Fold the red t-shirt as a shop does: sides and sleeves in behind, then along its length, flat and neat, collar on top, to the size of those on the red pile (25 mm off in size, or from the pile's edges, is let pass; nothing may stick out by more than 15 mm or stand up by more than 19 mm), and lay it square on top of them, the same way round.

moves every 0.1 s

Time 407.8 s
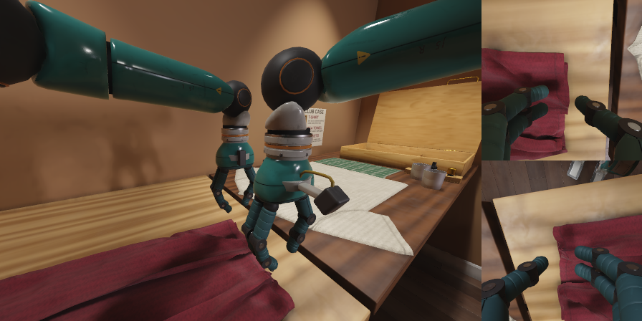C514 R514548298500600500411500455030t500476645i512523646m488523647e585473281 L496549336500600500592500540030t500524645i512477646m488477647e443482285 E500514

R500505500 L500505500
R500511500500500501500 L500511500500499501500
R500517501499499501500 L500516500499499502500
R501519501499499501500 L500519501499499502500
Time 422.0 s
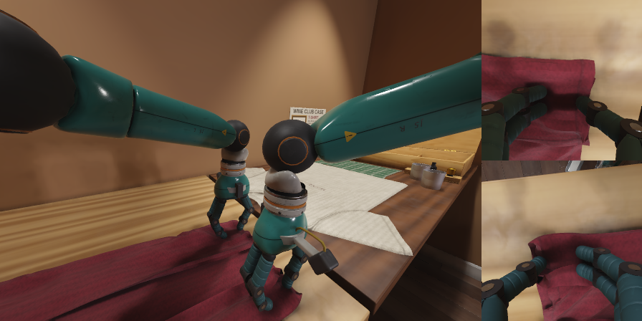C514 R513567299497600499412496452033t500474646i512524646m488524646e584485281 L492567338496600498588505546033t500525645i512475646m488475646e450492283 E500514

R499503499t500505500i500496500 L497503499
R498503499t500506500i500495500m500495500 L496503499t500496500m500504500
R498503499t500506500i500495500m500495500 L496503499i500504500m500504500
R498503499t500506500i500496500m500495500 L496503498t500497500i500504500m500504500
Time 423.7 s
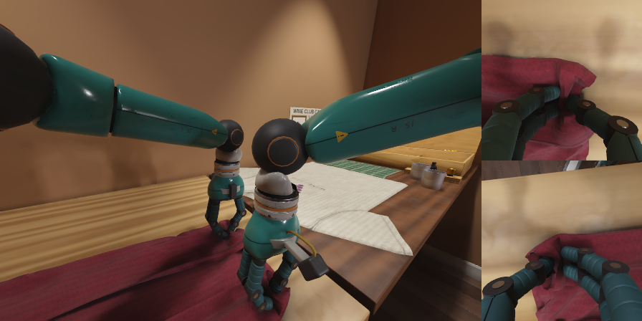C514 R509567297497600499412497452007t500483646i512507647m488508647e581485282 L489567336496600498588505546005t500514646i512491647m488493648e444491283 E500514

Rt500502499i500495500m500494499 Li500506499m500507499
Ri500494499m500493499 Li500507499
Rt500509497i500496498m500495498 Li500507499
Rt500519492i500489494m500487493 Lt500492497i500507497m500508496
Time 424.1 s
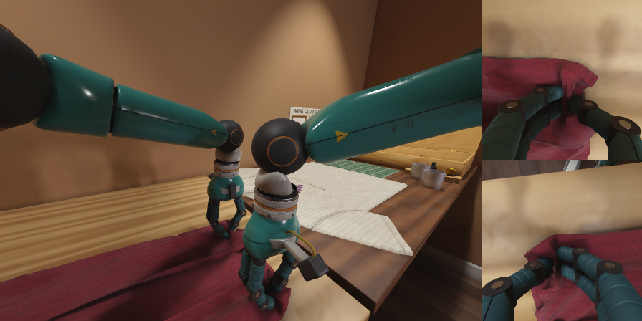C514 R509567297497600499413497452004t500483646i512503647m488505647e581485282 L489567336495600498588505546004t500516646i512494648m488496648e444491283 E500514

Rt500528486i500483490m500481489 L499503500t500482492i500514493m500515492
R500499500t500528485i500482490m500479488 L498499500t500473486i500520488m500522487
R498494499i500482490 L497494500t500473485i500521488m500523487
R497489499 L497489499
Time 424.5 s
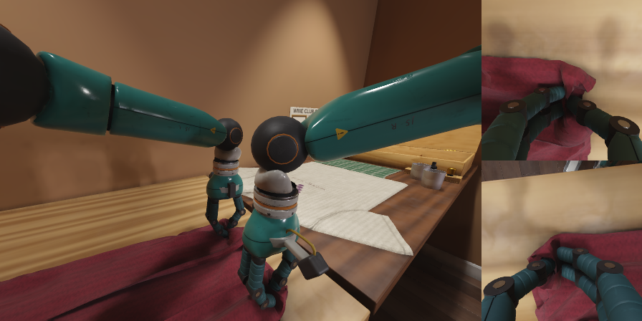C514 R509566296497600499412497452000t500486645i512502646m488504646e581484282 L488566336495600497588505546000t500513645i512496647m488497647e442490283 E500514

R497486499 L497485499t500474486
R497485498499500500500 L496484499i500518489m500521488
R497486498 L497486498
R497488499 L497488499
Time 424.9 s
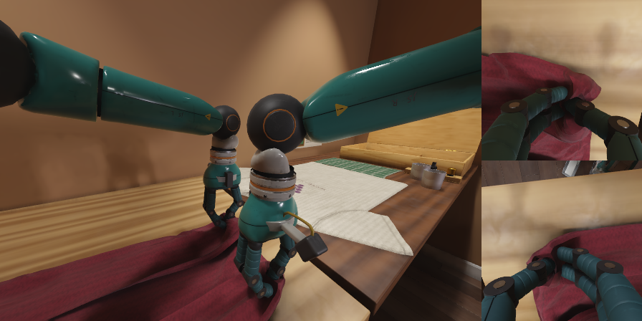C514 R508560296497600499413497452000t500486645i512502646m488504646e580481282 L487559335495600498588505546000t500511644i512499646m488499646e439487284 E500514

R498491499 L498491499
R499495499 L499495499
hold
R500500500
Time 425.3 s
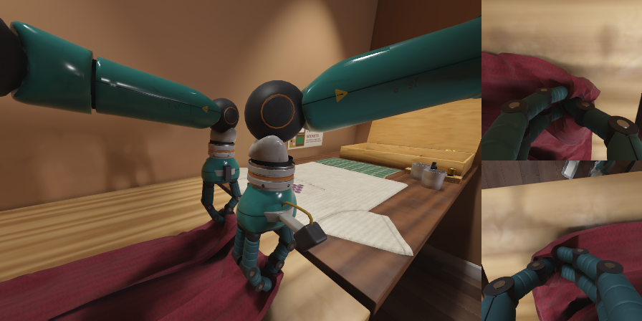C514 R507557295497600498412497452000t500486645i512502646m488504646e580479282 L486557335495600497588505546000t500511644i512499646m488499646e438485284 E500514

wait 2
R500501500
hold
R500502500 L500502500
R501504499 L500504501
R502507499 L501507502500500499500
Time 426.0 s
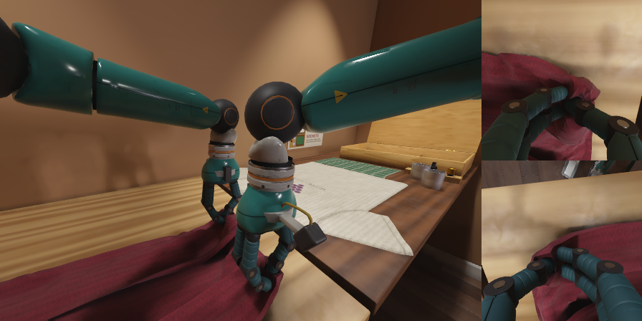C514 R507558295497600498412497452000t500486645i512502646m488504646e580480282 L486557335495600497588506546000t500511644i512499646m488499646e438485284 E500514

R503509499 L502509502
R504510499 L502510501501500499500
R504511499 L502512501501500499500
R502512500 L502512502501500499500
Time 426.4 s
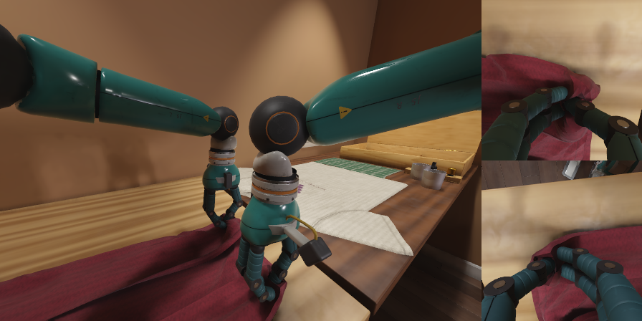C514 R509562295497600498412497452000t500486645i512502646m488504646e581482282 L487562336497600498588504547000t500511644i512499646m488499646e439488284 E500514

R501511501501500499500 L503511502501500498500
R502509501501500498500 L502509501501500498500
R502507501501500498500 L501508500501500498500
R501505501501500498500 L501506499
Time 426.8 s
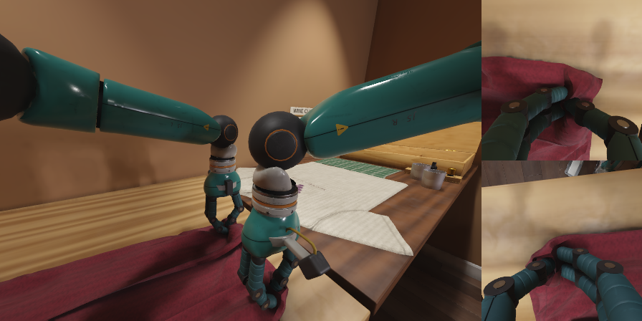C514 R509566295499600500412499452000t500486645i512502646m488504646e580484282 L488566336499600500589501546000t500511644i512499646m488499646e439490283 E500514

R500503500
L500501500
hold
hold
R501501501 L502501501
